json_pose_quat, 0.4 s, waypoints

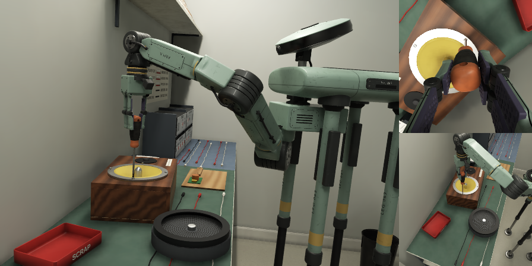R 699 46 317, 0 0 -100, 84 54 0, 31. Base. Camera 616 1117 462, -11 -98 -15, -99 10 7
{"arm": {"position": [0.699, 0.046, 0.317], "rotation": [0.001, 0.480, 0.877, 0.000], "gripper": 0.031}, "base": [0.000, 0.000, 0.000]}

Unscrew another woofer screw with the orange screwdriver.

{"arm": {"position": [0.699, 0.045, 0.321], "rotation": [0.000, 0.487, 0.873, -0.001], "gripper": 0.000}}
